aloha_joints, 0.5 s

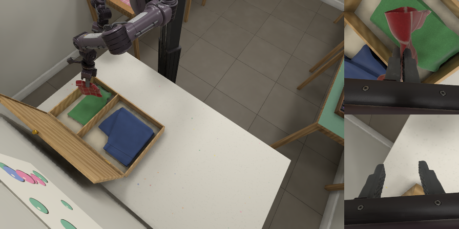R joints 6 56 -46 127 -46 -64 48, 357 -175 176, 41 1 -91, -80 48 -35, 50. L joints 98 27 -126 97 -58 -20 -48, 535 170 225, 35 16 -92, -41 -86 -31, 3. Torso joints 903. Base. Camera 477 921 1208, -27 -33 -90, -88 48 9
[1.709, 0.468, -2.207, 1.701, -1.015, -0.347, -0.846, 0.03, 0.104, 0.972, -0.803, 2.214, -0.808, -1.109, 0.834, 0.45, 0.903, 0.000, 0.000, 0.000]

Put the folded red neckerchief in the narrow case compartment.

[1.621, 0.441, -2.184, 1.440, -0.938, -0.327, -1.399, 0.01, 0.105, 0.973, -0.807, 2.212, -0.800, -1.109, 0.829, 0.45, 0.904, 0.000, 0.000, 0.000]
